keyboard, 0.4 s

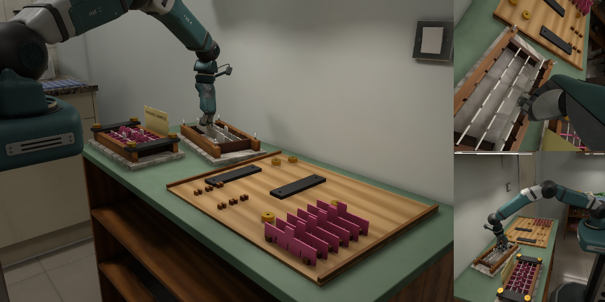R -79 347 1282, -23 86 45, 15 49 -86, 0, tips 36 57 115, 20 44 118, 5 40 110. Base. Camera 1254, 0 33 94, 100 1 0

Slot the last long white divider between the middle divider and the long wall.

> f9
